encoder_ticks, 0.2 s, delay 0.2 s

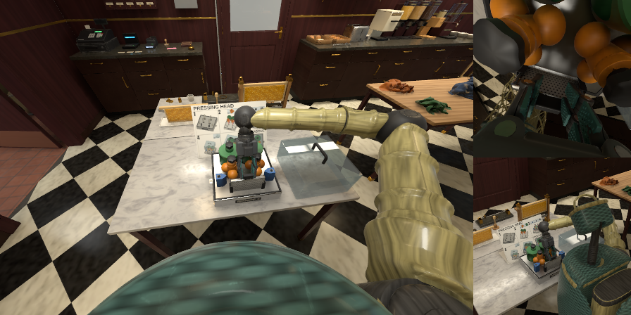R joints 91 42 86 118 112 93 73, 542 -93 157, -40 -1 -92, 4 -100 0, 43. Torso joints 627. Base. Camera 129 -8 695, 68 -7 -73, -10 -100 0
3085,2529,3021,3389,3319,3108,2877,43,627,0,0,2048

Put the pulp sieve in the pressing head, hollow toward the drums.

3086,2530,3020,3392,3314,3106,2878,55,627,0,0,2048
